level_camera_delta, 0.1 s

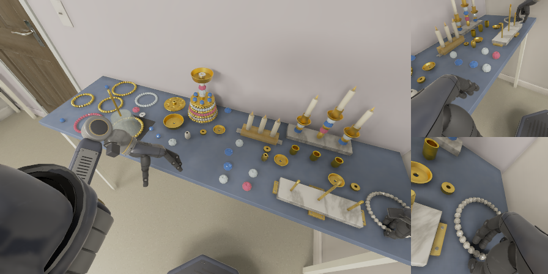R 571 615 148, 0 100 0, 67 0 75, 24, tips 14 28 124, 23 67 125, 6 66 125, -10 40 66, -21 39 59. L -140 535 289, 24 88 -42, -87 0 -49, 96, tips 15 12 123, 21 -106 124, 4 -106 125, -13 -107 122, -28 -104 102. Base. Camera 629, 0 76 65, 100 0 0

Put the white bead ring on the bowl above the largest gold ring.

R500500500500500500492t501505500i500497500m500495500r500500500l501500499 L500500500 B500500500
